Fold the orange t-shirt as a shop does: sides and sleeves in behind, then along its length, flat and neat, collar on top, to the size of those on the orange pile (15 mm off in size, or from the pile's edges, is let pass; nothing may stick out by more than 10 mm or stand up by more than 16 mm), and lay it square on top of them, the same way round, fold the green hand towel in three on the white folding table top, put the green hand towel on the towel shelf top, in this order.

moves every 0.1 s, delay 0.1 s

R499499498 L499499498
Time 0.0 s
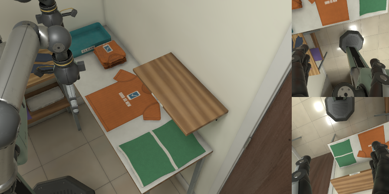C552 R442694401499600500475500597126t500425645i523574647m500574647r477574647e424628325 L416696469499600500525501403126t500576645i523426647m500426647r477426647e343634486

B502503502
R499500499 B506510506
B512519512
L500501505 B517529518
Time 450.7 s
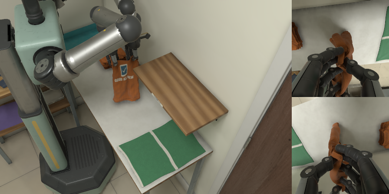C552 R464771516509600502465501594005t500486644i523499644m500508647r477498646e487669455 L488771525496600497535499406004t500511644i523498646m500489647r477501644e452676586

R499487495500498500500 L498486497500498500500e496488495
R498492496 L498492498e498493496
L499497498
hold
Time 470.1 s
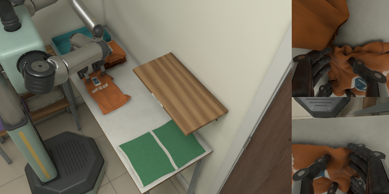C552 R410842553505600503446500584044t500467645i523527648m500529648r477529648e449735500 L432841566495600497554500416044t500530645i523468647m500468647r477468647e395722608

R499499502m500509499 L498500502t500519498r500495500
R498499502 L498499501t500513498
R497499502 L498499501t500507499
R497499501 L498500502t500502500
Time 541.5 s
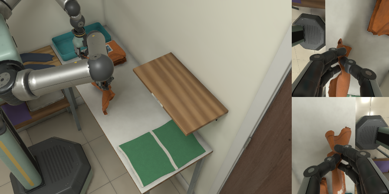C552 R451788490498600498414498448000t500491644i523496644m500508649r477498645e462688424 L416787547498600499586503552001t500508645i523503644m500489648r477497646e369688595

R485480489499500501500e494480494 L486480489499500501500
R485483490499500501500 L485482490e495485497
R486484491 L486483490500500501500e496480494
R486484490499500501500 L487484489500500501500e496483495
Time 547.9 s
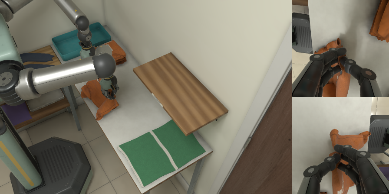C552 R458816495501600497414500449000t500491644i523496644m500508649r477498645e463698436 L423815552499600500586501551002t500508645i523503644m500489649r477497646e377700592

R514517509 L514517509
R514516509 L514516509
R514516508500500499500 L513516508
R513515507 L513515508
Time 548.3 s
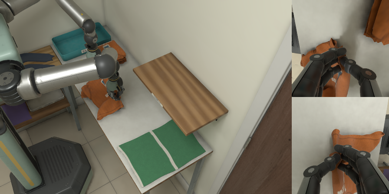C552 R464823499501600497414500449000t500491644i523496644m500508649r477498645e462704442 L430822556499600500586501551002t500508645i523503644m500489649r477497646e380705590

R513515507 L512515508
R512515508 L512514508
R511514507499500499500 L511514507
R511513506e496521511 L510513507
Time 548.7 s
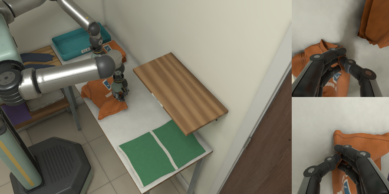C552 R470831503502600497414500449000t500491644i523496644m500508649r477498645e461709447 L436829560499600500586501551002t500508645i523503644m500489649r477497646e383711587

R510512506 L509513506
R509512505 L510512505
R509511505 L509511505
R509510505 L508510505
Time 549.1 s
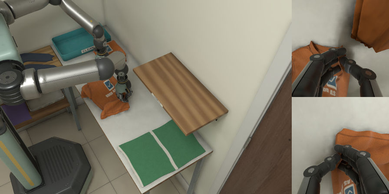C552 R474836505502600496414500448000t500491644i523496644m500508649r477498645e459716451 L440835562499600500586501551002t500508645i523503644m500489649r477497646e386715584

R507509505 L507509505501500499500
R506507504 L506508504
R503504501 L503503502
hold
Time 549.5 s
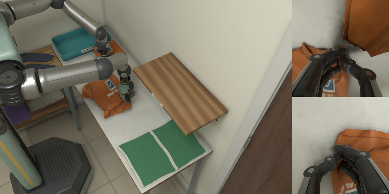C552 R478840508502600496414500448000t500491644i523496644m500508649r477498645e457720454 L444840565500600500586500551002t500508645i523503644m500489649r477497646e388719581

hold
hold
hold
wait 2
R500499499
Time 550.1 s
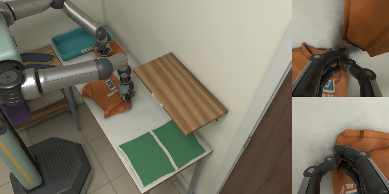C552 R479841508503600496414500448000t500491644i523496644m500508649r477498645e457721454 L444839565500600500586500551002t500508645i523503644m500489649r477497646e388719581

R500499499499500500500
hold
hold
hold
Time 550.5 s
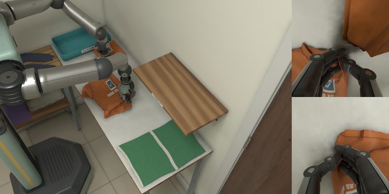C552 R479841508503600495414500448000t500491644i523496644m500508649r477498645e457721455 L444839565500600500586500551002t500508645i523503644m500489649r477497646e388719581

Rt500509495i500502500m500489495r500500499 Lt500489494i500498500m500511495r500503498
Rt500499498i500512502m500499497r500510501 Lt500500497i500488502m500502497r500494500
Rt500488500i500519502m500511498r500519502 Lt500512499i500484502m500492498r500484500
Rt500484501i500523502m500514498r500516501 Lt500516500i500480502m500488498r500484500
Rt500485501m500514499r500516501 Lt500516501i500483502m500488500r500485501
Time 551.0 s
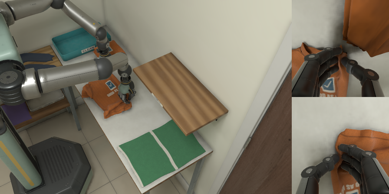C552 R479841508503600495414500448009t500486644i523510646m500513646r477510646e457721455 L444839565500600500586500551010t500513644i523491645m500486646r477488646e388719581

Rt500492501i500510501m500508500 Lt500509501m500493500r500492501
Rr500507501
Lt500501500
Li500499500
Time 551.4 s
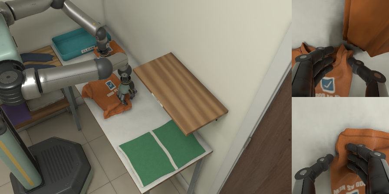C552 R479841508503600495414500448030t500475645i523523647m500523646r477522647e457721455 L444839565500600500586500551030t500525645i523478647m500477646r477477647e388719581

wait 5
R498495499t500499500i500501500r500501500 L499495499t500501500i500499500m500499500r500499500
R498490499t500496500i500505500m500504501r500505500 L499491499t500504500i500495500m500496500r500495500
R498487500t500493500i500507500m500507501r500507500 L499487499t500507500i500493500m500493500r500493500
R498487499m500506500r500506500 L498486499
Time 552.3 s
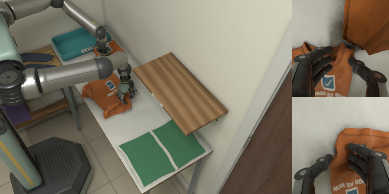C552 R479838508503600495414500448034t500474645i523525647m500525647r477525647e457719455 L444837565500600501586500551035t500527645i523475647m500475646r477475647e388718581

R497486499 L498486498m500497500
R496486498501500500500 L497487497
R493487496 L495486496
R491487494501500501500 L492486493
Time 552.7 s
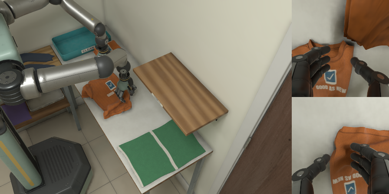C552 R477832507503600496414500448043t500469645i523530647m500530647r477530647e459715452 L443831564500600501586500551044t500531645i523470647m500470646r477470647e387714583

R488486492501500501500 L490487491
R486487490 L488487490
R484488490501500501500 L486488488
R484490489501500501500 L486490487
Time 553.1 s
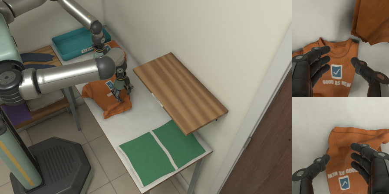C552 R472827504502600497414500449044t500469645i523530647m500530647r477530647e461711447 L439826561500600501586499551044t500532645i523470647m500470646r477470647e384710586

R484492489 L486492488
R485494490501500501500e503493491 L487494489
R485496490 L487495489
R485496490 L487496489
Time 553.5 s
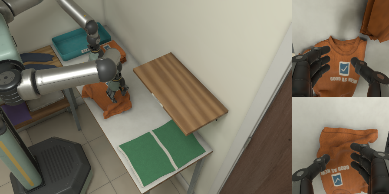C552 R466824500501600499414500449044t500469645i523530647m500530647r477530647e463708441 L433823556500600501586499551044t500532645i523470647m500470646r477470647e382708588

R486497491 L487497489
R487497491501500500500 L488497489
R487497491 L488497490
R488498492 L489498491
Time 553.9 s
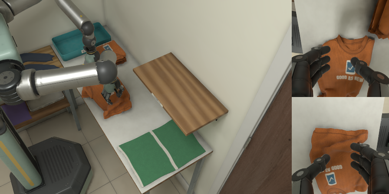C552 R460823496501600500414500449044t500469645i523530647m500530647r477530647e463706436 L428822551500600501586499551044t500532645i523470647m500470646r477470647e381707589

R489499493 L490499492
R491499494 L492499493
R495499496 L495499495
hold
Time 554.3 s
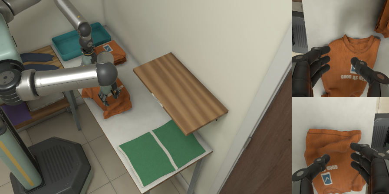C552 R456823494501600500414500449044t500469645i523530647m500530647r477530647e464706434 L424821548500600501586499551044t500532645i523470647m500470646r477470647e380707590

hold
hold
R501502497500501500500t500497500i500503500m500503500r500503500 L498502499499499500500
R504505495t500496500i500504500m500504500r500504500 L497505498499498500500
R506507494500502500500 L497508497500498500500
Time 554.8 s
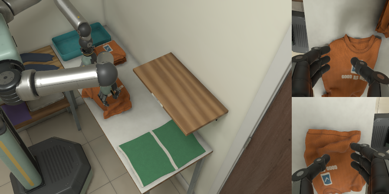C552 R456823493501600499414500449045t500468645i523530647m500530647r477530647e464706433 L424822548500600500586500552044t500532645i523470647m500470646r477470647e380707590

R507508493 L497509496501498500500
R507510493501502500500 L497510496500498500500
R507511493501503500500 L497512496500497500500
R506512493500503500500 L497513497500497500500
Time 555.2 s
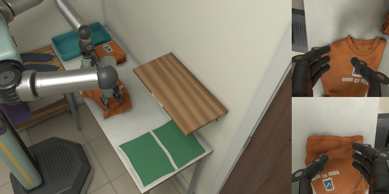C552 R459827490500600500413500451051t500465645i523533647m500533646r477533647e464709431 L423826547500600500584500554044t500532645i523470647m500470646r477470647e380711589

R505513495500503500500 L498512497500497500500
R503514496500503500500 L498513498
R501513497500502500500e499518497 L498514498500498500500
R501513498e499518498 L498514498
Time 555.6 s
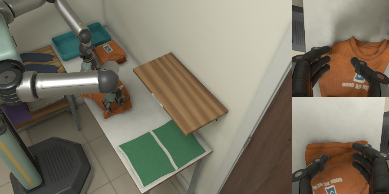C552 R462833488500600500410500456051t500465645i523533647m500533646r477533647e464713430 L422832545499600500582500558044t500532645i523470647m500470646r477470647e381715588

R501514497 L499513499
R500513498 L499512499
R499511499 L500510499e504504496
R499511499 L499510500
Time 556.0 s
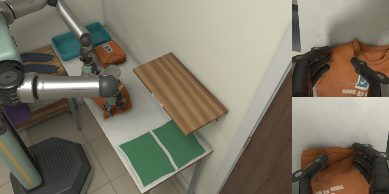C552 R462839487500600500410500456051t500465645i523533647m500533646r477533647e464719429 L422838545499600500581501559044t500532645i523470647m500470646r477470647e382719587

R499508499 L499508500
R499504500
hold
Rr500501500
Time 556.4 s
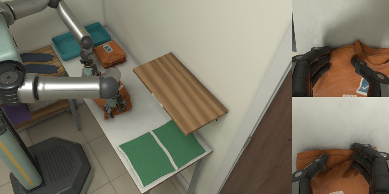C552 R462843487500600500410500456051t500465645i523533647m500533646r477533647e464722430 L422842545499600500581501559044t500532645i523470647m500470646r477470647e383721586

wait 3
R499500500 L499500500
hold
hold
L500499500
hold
L499499500
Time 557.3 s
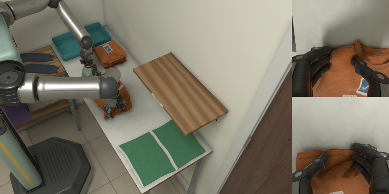C552 R462843487500600500410500456051t500465645i523533647m500533646r477534647e464722430 L422842545499600500581501559044t500532645i523470647m500470646r477470647e383721586

Rr500501500
R499500500 L499500500
hold
L499501500
R499501500 L499502500
Rt500499500
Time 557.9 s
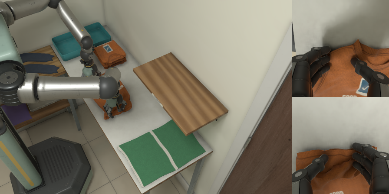C552 R462843487500600500410500456051t500465645i523533647m500533646r477534647e464722430 L422842545499600500581501559044t500532645i523470647m500470646r477470647e383721586

hold
hold
Rm500501500
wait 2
R499500499t500497500i500503500m500504500r500504500 Lm500500501
R500500498t500492499i500507500m500508500r500508500
R500501496t500491499i500506500m500509500r500509500
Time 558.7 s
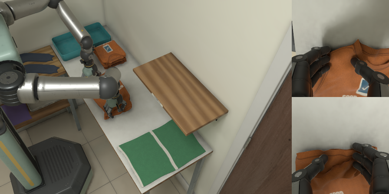C552 R462843487500600500410500456053t500464645i523534647m500534646r477534646e464722430 L422842545499600500581501559044t500532645i523470647m500470646r477470647e383721586

R500501494m500507500r500508500
R500500493t500499500m500505500
R501500492
R501501491t500501501r500503501
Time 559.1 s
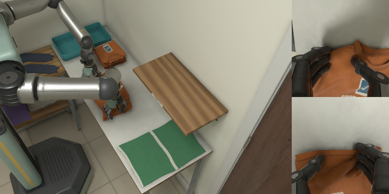C552 R463843486500600500410500456068t500457644i523539647m500542646r477542646e464722429 L422842545499600500581501559044t500532645i523470647m500470647r477470647e383721586

R501501490t500504500i500498499m500498500r500498500
R501501489t500507500i500496500m500495500r500495500 Lm500499500
R501501489t500507500i500496500m500495500r500494500
R502500490i500497500m500496500
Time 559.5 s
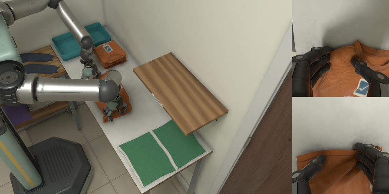C552 R463843482499600500410499456065t500459645i523538646m500542646r477542646e464722425 L422842545499600500581501559044t500532645i523470647m500470647r477470647e383721586

R502501491i500497500m500496500r500496500
R501501491i500497500
R501500492
R501501493i500498500m500499501r500498501 Lt500501500
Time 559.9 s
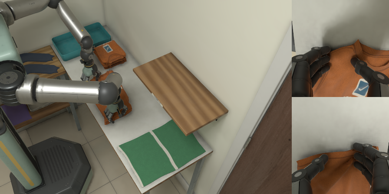C552 R464844478500600500410500456054t500465645i523534646m500536646r477536646e464721422 L422842545499600500581501559044t500531645i523470647m500470647r477470647e383721586

R500501494m500499501 Lr500499500
R500501495
Ri500499500
hold
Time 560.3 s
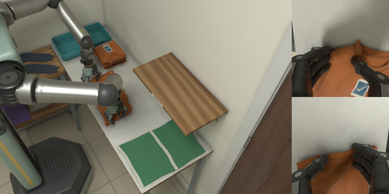C552 R464844476500600500410500456052t500465645i523533647m500534646r477534647e464721420 L422842545499600500581501559044t500532645i523470647m500470647r477470647e383721586

R500501498
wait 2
Lr500501500
R500499498t500503500i500498500m500499500r500499500 Lm500500501
R500496498t500508499i500496500m500497500r500496500
R500493499t500512498i500493499m500494500r500494499
R499489501500499499500t500513497i500492499m500493499r500492499
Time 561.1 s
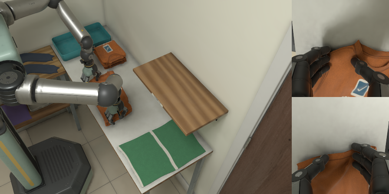C552 R464843476500600500410500456048t500467645i523530647m500533646r477533647e464721420 L422842545499600500581501559044t500532645i523470647m500470647r477470647e383721586

R498487501t500497501i500502500m500499500r500499500
R498486501
R498488501500499500500
Lm500500499
